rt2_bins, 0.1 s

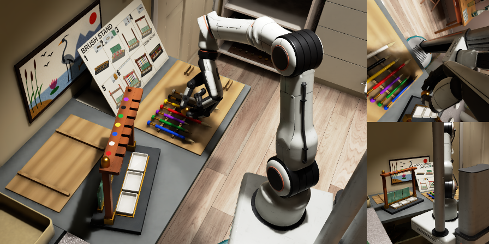R 422 -247 1064, 54 40 -74, -84 24 -48, 11, tips 22 49 175, 34 80 177, 9 82 178, -15 61 79, -31 59 72. Base. Camera 221 838 2159, 13 -67 -73, -96 -26 7

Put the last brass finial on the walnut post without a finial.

0 131 129 132 129 119 139 255 128 128 128 128 128 128 128 128 128 128 128 128 128 128 128 128 128 128
